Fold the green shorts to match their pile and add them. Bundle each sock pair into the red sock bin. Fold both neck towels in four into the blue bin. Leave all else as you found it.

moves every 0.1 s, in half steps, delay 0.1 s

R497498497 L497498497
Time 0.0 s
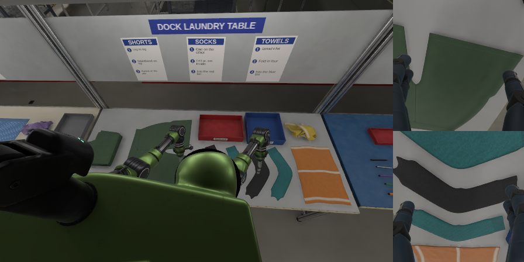C556 R588772368500600500493500600126t500425646i512574647m488574647e535701318 L466775378500600500507500400126t500575645i512426647m488426647e425692324

E503490
E509465
R499498498 E518432
L499498498 E526401
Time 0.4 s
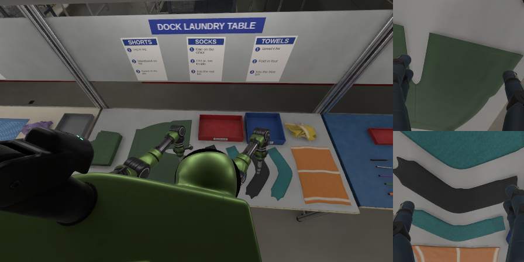C556 R588772368500600500493500600126t500425646i512574647m488574647e535701318 L466775378500600500507500400126t500575645i512426647m488426647e425692324

E531384
E530385
E525406
E516440
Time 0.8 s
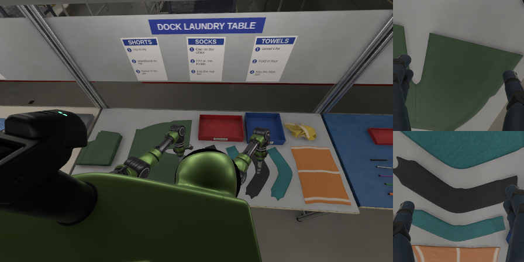C556 R588772368500600500493500600126t500425646i512574647m488574647e535700318 L466775379500600500507500400126t500575645i512426647m488426647e425692324

hold
L497498496
hold
hold
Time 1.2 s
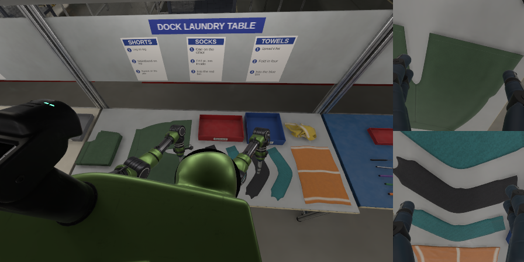C556 R588772368500600500493500600126t500425646i512574647m488574647e535700318 L466775378500600500507500400126t500575645i512426647m488426647e425692324

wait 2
E502501
E518510
E547526
E581545
E608559
